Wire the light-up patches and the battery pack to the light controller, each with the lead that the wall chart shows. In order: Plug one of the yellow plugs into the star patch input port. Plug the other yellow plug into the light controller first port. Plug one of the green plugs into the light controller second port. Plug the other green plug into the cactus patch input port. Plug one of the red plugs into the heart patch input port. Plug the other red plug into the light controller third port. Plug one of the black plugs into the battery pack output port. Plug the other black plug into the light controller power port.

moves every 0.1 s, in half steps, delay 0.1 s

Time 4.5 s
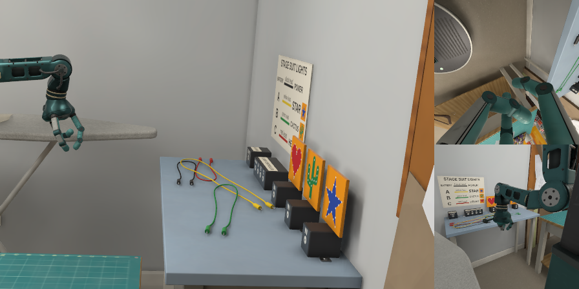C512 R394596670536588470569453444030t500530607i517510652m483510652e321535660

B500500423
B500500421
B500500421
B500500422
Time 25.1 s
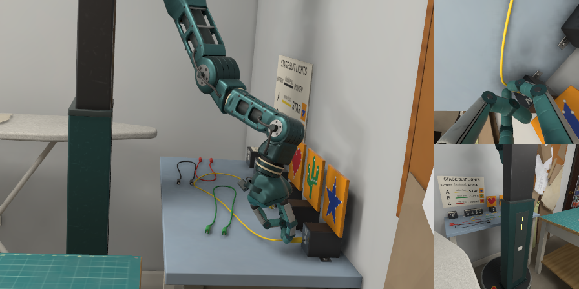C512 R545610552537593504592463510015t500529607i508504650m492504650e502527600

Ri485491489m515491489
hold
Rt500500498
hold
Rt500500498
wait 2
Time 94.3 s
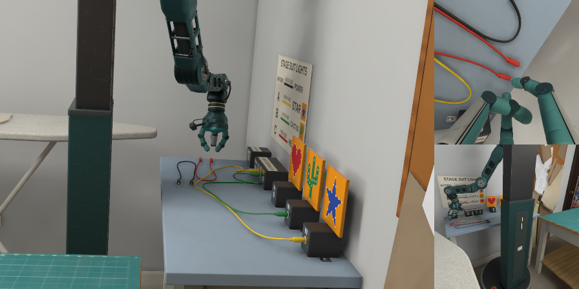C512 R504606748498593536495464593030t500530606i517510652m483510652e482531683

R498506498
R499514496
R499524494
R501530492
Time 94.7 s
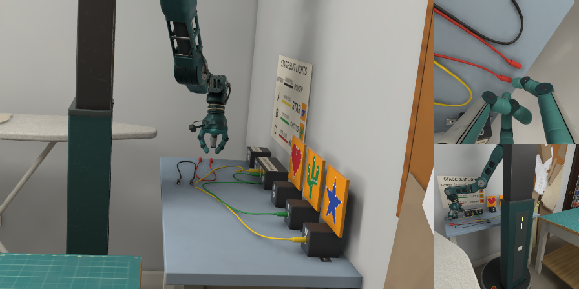C512 R504609747498593536495464593030t500530606i517510652m483510652e482531683

R501530494
R501524496
R500516500
R500510500
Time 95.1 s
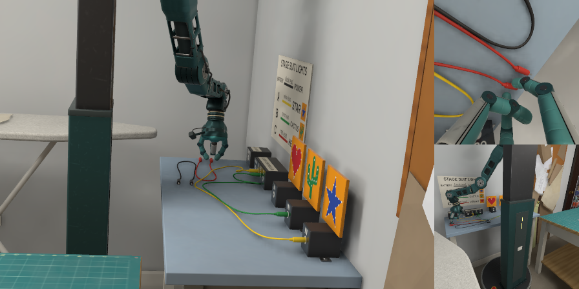C512 R504614746498593536495464593030t500530606i517510652m483510652e483531684

R498506500
hold
hold
hold
Ri487492495m513493496
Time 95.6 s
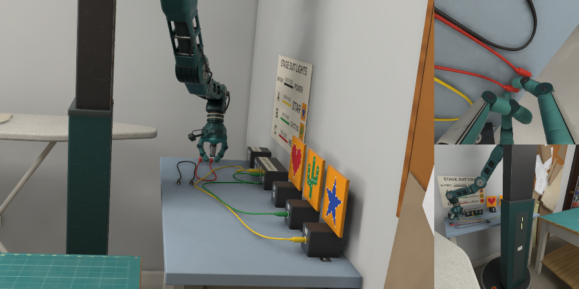C512 R503616746498593536495464593030t500530606i517510652m483510652e483530684

Ri484491491m516491491
Ri484491490m516491490
Ri485491489m516491489
hold
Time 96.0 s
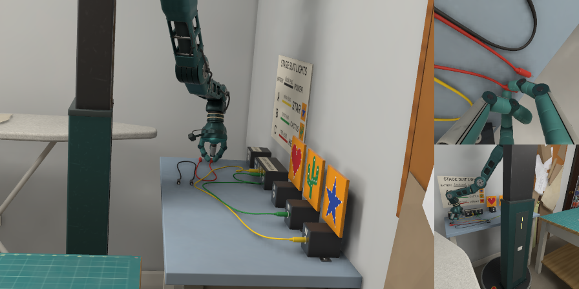C512 R503616746498593536495464593019t500530606i510506649m489506650e483530684

hold
Rt500499498
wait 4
R502488500
R503478496
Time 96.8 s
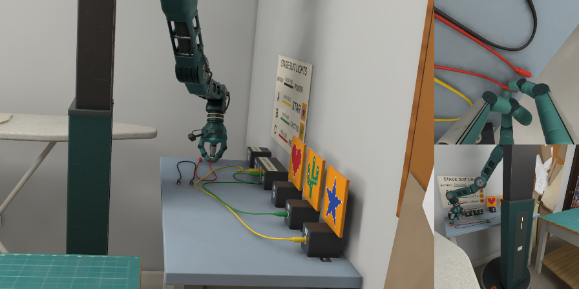C512 R503616746498593536495464593019t500529604i510506649m489506650e483530684

R503468482500506500500
R505464460502514500500
R510470433504522501500
R515482409504530501500
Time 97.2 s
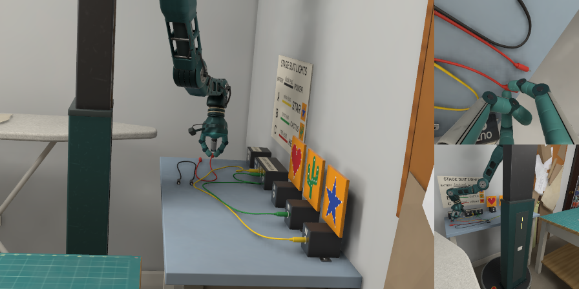C512 R504609742500593536500464593019t500529604i510506649m489506650e481534677

R520492394504536499500
R521498388504540499500
R519500386504542499500
R519500386502542498500
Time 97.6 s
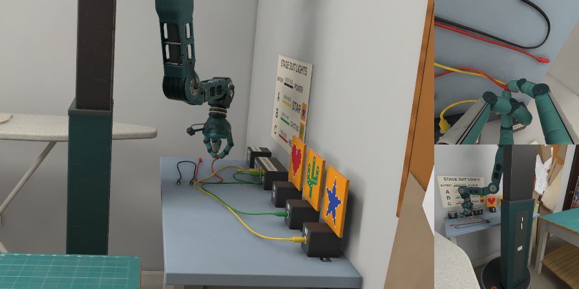C512 R509607721509592538523461589019t500529604i510506649m489506650e476541657

R519500388502542498500
R521500388502542498500
R520500390500542498500
R522500392498544498500
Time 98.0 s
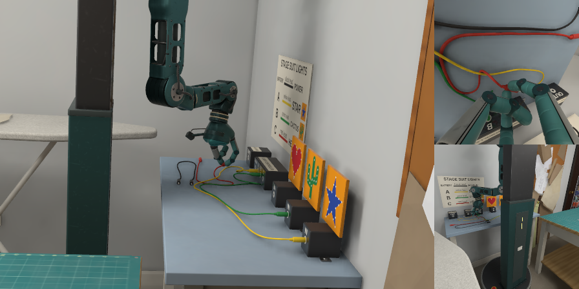C512 R513606696521591536549458577019t500529604i510506649m489506650e466543640

R522498394498546500500
R521498396498548502500
R523498398498550502500
R525498401495550503500
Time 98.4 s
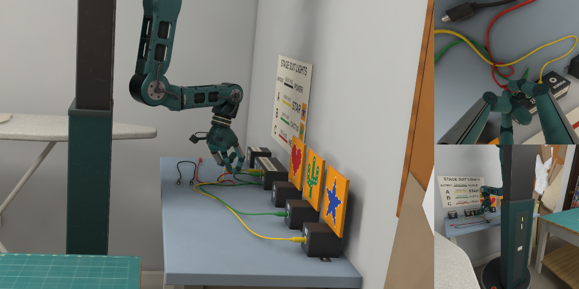C512 R518606673532591526572459556019t500529604i510506649m489506650e456542635

R523500407495548503500
R526500415497544504500
R526502427497538504500
R529504440497532504500
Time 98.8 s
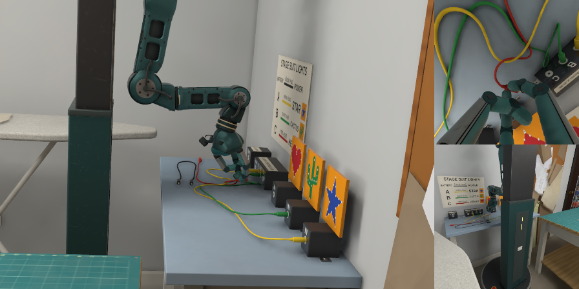C512 R524606653536592513588462528019t500529604i510506649m489506650e453542640

R533508455497524504500
R532510471498516502500
R527510487498510502500
R519508495
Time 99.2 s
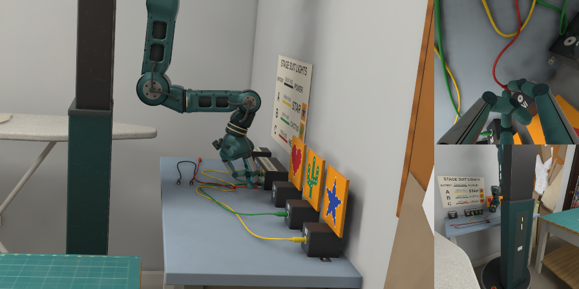C512 R530607643536593505592464512018t500529604i510506649m489506650e460542643

R510504500
hold
hold
hold
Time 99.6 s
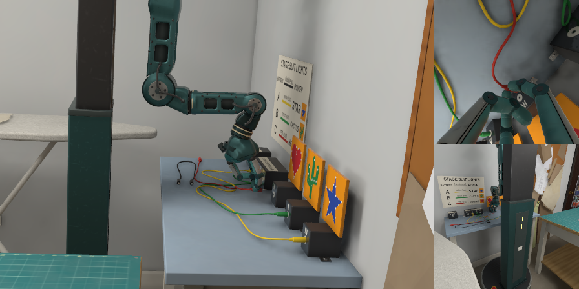C512 R533608642535593504593464510019t500529604i510506649m489506650e463543643

hold
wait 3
R501500494
R502502488
R505504483
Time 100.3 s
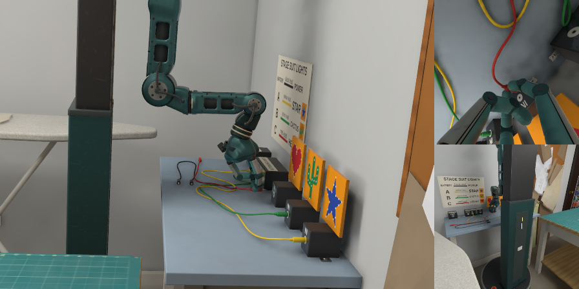C512 R533608642535593504593464510018t500529604i510506649m489506650e463543643

R508504481500498500500
R510504481
R509502483
R510502490
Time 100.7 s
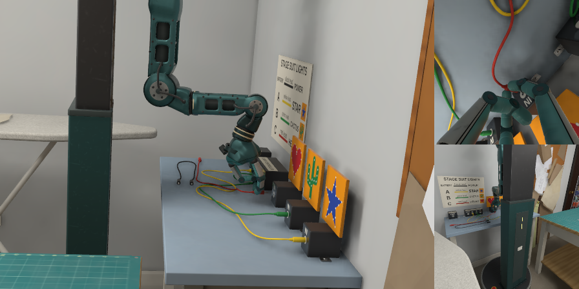C512 R534609638535593505593464511019t500529604i510506649m489506650e465543643

R511500496
R509500498
R504500499
R502500500
